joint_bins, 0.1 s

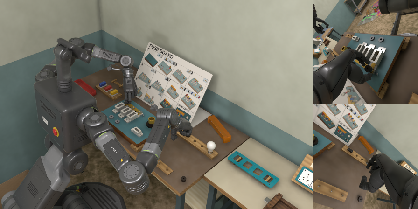R joints 102 104 -80 130 82 -70 28, 359 -416 172, 0 0 -100, 100 0 0, 15, tips 18 25 107, 17 68 108, 6 43 74, -10 40 66, -21 39 60. L joints 102 34 -102 93 129 -68 -74, 429 71 79, 0 2 -100, 53 85 1, 31, tips 16 -24 124, 24 -70 125, 6 -70 125, -10 -40 65, -21 -39 59. Torso joints 224. Base. Camera -507 -1193 1272, 53 58 -62, 74 -67 1

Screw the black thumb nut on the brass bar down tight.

128 128 128 128 128 128 128 42 128 128 128 128 128 128 128 128 128 128 128 128 128 128 128 138 135 116 144 114 155 169 81 128 128 128 128 128 128 128 128 128 128 128 128 128 128 128 128 128 128 128
